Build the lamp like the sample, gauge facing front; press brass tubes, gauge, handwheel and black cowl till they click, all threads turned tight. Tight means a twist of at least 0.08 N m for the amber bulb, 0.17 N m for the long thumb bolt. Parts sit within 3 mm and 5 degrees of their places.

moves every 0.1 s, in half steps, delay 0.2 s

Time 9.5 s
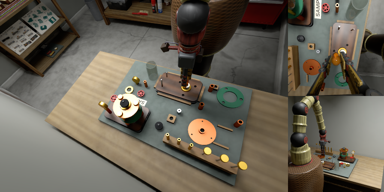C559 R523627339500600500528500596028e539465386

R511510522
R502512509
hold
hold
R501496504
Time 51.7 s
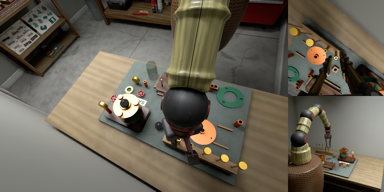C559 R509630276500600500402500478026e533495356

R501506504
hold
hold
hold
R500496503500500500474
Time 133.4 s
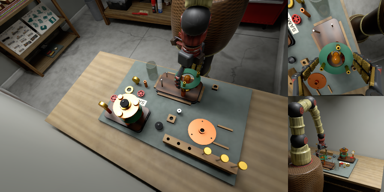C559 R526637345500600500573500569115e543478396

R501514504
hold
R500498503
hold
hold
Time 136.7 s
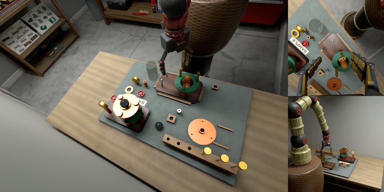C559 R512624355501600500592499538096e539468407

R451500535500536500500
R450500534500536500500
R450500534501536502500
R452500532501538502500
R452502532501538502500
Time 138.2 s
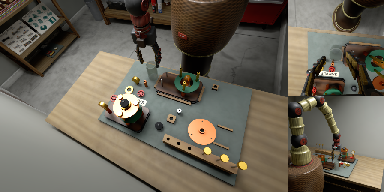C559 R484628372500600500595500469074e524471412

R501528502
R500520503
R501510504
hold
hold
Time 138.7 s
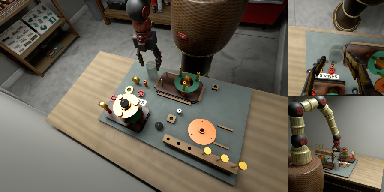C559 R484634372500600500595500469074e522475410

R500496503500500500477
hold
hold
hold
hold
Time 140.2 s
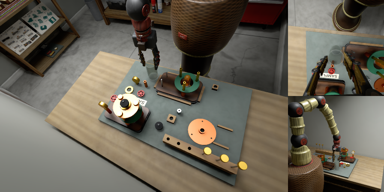C559 R484631371500600500595500469056e523474411

R528408484500508500500
R538412477500512500500
R551424468500514497500
R561434460500516497500
R570448455500516497500
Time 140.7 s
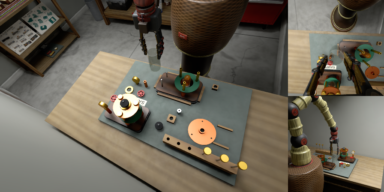C559 R491608367499600500593501462056e535461419

R575460453499516498500
R580468452499516498500
R580474452499514498500
R575478456499514498500
R568484459499512498500
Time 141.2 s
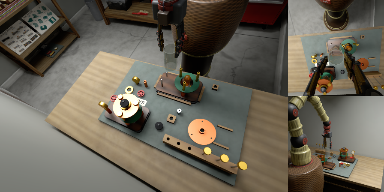C559 R510597354499600500586501449056e546455421

R554494465500510497500
R541504474500506497500
R524512488499504498500
R509516498
R501510504
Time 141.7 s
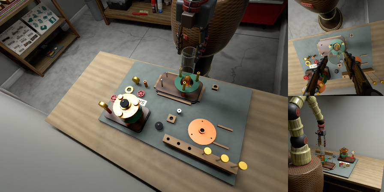C559 R525596344499600501582501442056e550455417

hold
hold
hold
R503510503
R503526503
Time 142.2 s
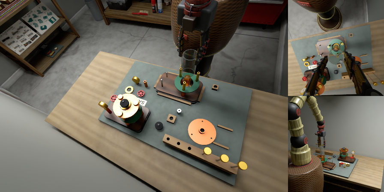C559 R526598344500600500581500442056e550456416

R501542504
R500548503
R500548503
R500540503
R501530504
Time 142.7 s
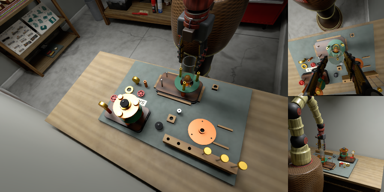C559 R526608344500600501581501442056e548459411

R502522506
R500510503
R500504503
R500502503
R500502503
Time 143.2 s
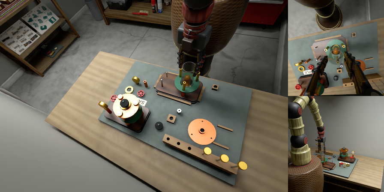C559 R526615344500600500581500442056e547463406

R500502503
R500502503
R500500503
hold
hold
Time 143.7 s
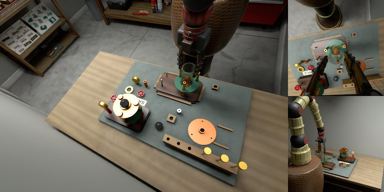C559 R526617344500600500581500442056e546464405

R501514504
R500532503
R500542503
R500542503
R501532504
R501518504
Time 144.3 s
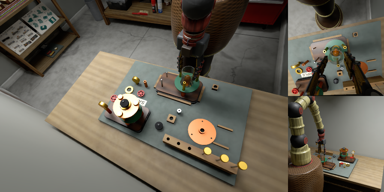C559 R526623344500600501581501442056e545468401

R501506504
hold
hold
R500498503500500500512
hold
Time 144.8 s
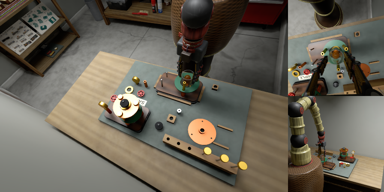C559 R526628344500600500581500442056e544471398

hold
hold
hold
hold
hold
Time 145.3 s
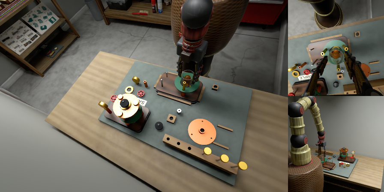C559 R526629344500600500581500442061e544471398

hold
R501482502
R501458502
R504444483
R510448453
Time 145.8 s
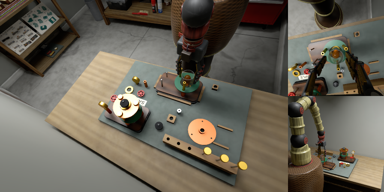C559 R526626344500600500581500442068e544470398

R514470426
R517502411
R517526408
R517536411
R518540415
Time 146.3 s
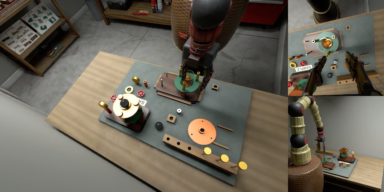C559 R529620327499600501581501442068e546469394

R518542418
R517544421
R515548420
R514552426
R511556439
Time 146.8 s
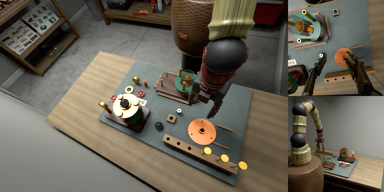C559 R534632304500600501581501442068e547484375

R508554457
R507548474
R504538489
R502526499
R500514503
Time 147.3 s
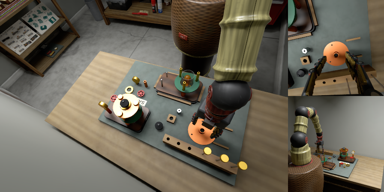C559 R536647290500600501581501442068e548500362

hold
hold
hold
R500496503500500500474
hold
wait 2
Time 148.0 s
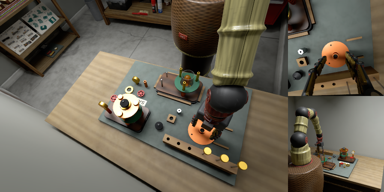C559 R536650290500600500581500442068e547504361

hold
hold
hold
hold
R500504503
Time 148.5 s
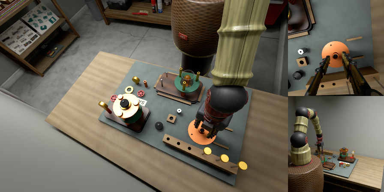C559 R536650290500600500581500442042e547504361

R498518504
R498524504
R500522503
R500512503
R501502504
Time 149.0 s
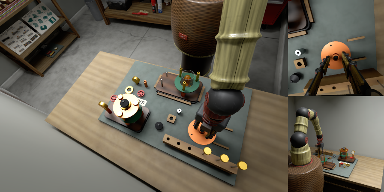C559 R536655290500600500581501442042e547507360

hold
hold
hold
R500498503499500498474
hold
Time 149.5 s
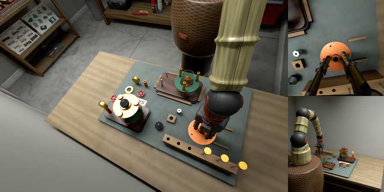C559 R536656290500600500581500442042e547508359

hold
hold
hold
hold
hold
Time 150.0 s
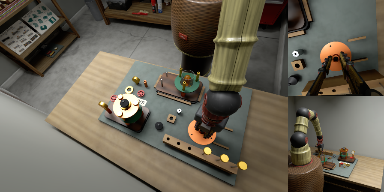C559 R536656290500600500581500442026e547508359

hold
hold
hold
R500480503500500500490
R499456506
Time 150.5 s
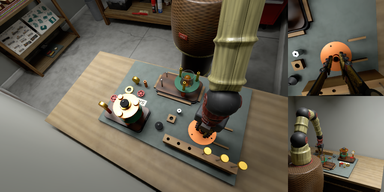C559 R536656290500600500581500442024e547508359

R499428508500498500500
R497410518500494500500
R496404529500486500500
R492410540500476500500
R491422552503468500500
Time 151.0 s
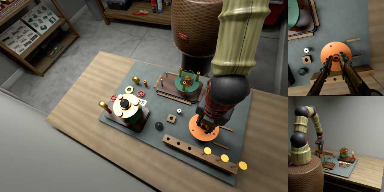C559 R536641292500600499583499444024e547498364

R489432561503466500500
R486442571503464500500
R485450580502464499500
R485458585502464499500
R485466588501464502500
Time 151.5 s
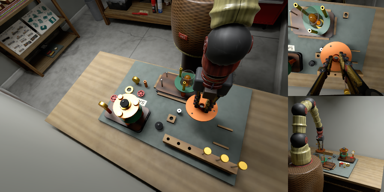C559 R533624308500600499596500471024e547480378

R486472590501464502500
R486476590503466500500
R485480588503466500500
R485484585503468500500
R486494574500472500500
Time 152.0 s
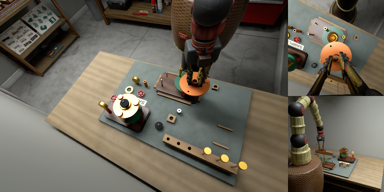C559 R529617328500600499600500500024e547467395

R490508560500480500500
R494518539
R497518518503496500500
R499514506
R500506503500500500500
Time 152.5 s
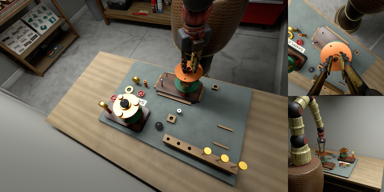C559 R526617345500600499598500521024e546464404

hold
hold
R501494504
hold
R500496500
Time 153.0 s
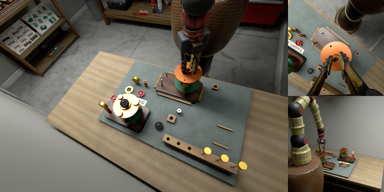C559 R526620346500600500598500522024e545465403

hold
R501496502
hold
hold
hold
R500504503
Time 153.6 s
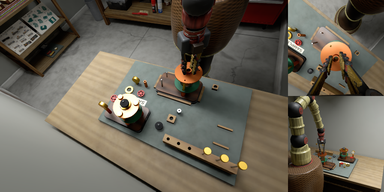C559 R526620345500600500598500522024e545465402

R500512503498500501500
R501512504
R501504504
R500498503
R500498503
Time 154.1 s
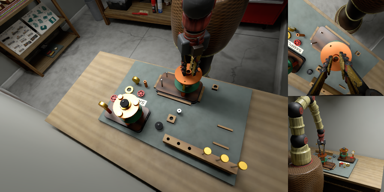C559 R526623345500600500598500522024e545466401

R500498503
R500498503
hold
hold
R501498504500500500514
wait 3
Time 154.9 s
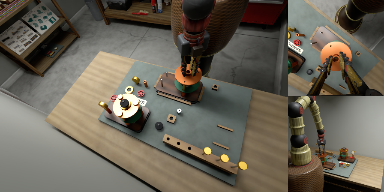C559 R526623345500600500598500522024e545467401

hold
hold
R500498503
hold
R500484500
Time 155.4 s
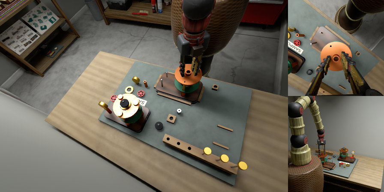C559 R526623345500600500598500522038e545467401

R500458500
R501440479498496501500
R503442448500488500500
R505458418500480500500
R505478402500474500500
R504490398500472500500
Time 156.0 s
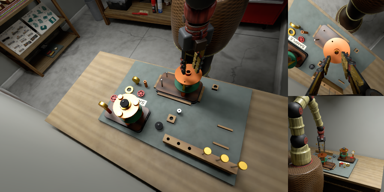C559 R527613340499600499597501526038e547462403

R504496398500472500500
R506500401500474500500
R508500403499474498500
R505500402497472500500
R504502401497472500500
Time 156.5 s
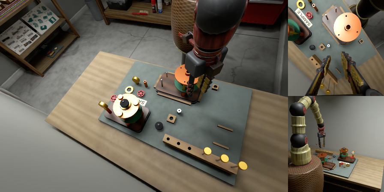C559 R528611312500600501587500548038e546470387

R505504400497474500500
R505504400497474500500
R506506404497474500500
R505508412497476500500
R504510427497480500500
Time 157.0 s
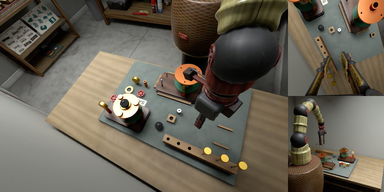C559 R529613284500600501573499569038e546483369

R502512443497484500500
R502516465497490500500
R500518487
R500514500
hold
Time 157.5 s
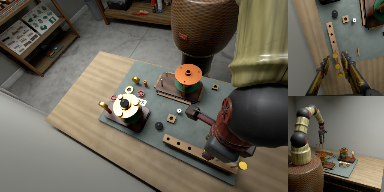C559 R530617265500600501560499580038e545497357

hold
hold
hold
hold
hold
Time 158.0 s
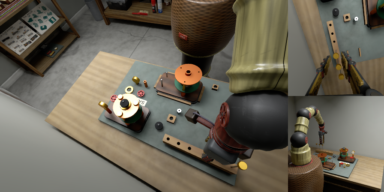C559 R530619265500600500560500580038e545498357

R499494506
hold
hold
hold
R501508504
R501520504
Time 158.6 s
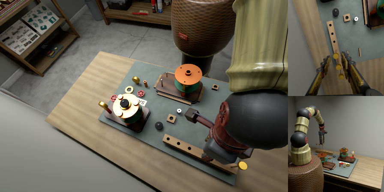C559 R530619265500600500560500580038e545498357

R501522504
R500514503
hold
hold
hold
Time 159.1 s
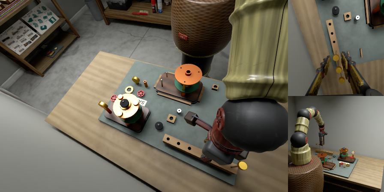C559 R530624265500600500560500580038e545500356

hold
R500498503500500500476
hold
hold
hold
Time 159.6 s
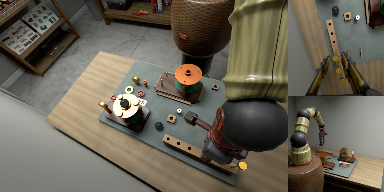C559 R530624265500600500560500580038e545501355

R501494504
hold
hold
hold
R500490503
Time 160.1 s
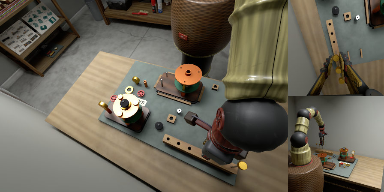C559 R530624265500600500560500580022e545501356

R500468503
R500440503
R499414506
R500402510500498500500
R504402520500490500500
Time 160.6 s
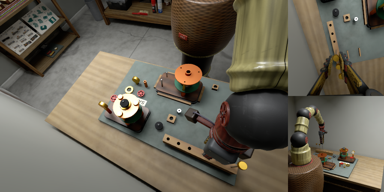C559 R530616265500600500560500580022e545497357

R504410533501482502500
R505426550501474502500
R507442565502466499500
R508460579502464499500
R508470585502464499500
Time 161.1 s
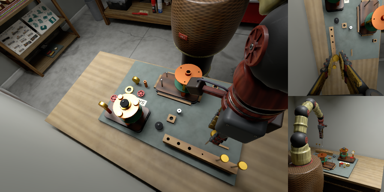C559 R531594273500600499547501588022e547481367

R507478587503464500500
R509480586503464500500
R509482586500466500500
R510482588500466500500
R509480589503464500500
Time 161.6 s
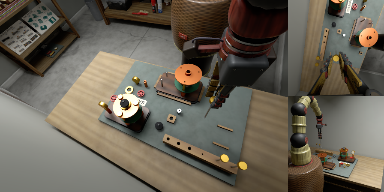C559 R533588293500600499518501598022e549466384

R509480586503464500500
R509480586502464499500
R509480586502464499500
R510480588503466500500
R510482588503466500500
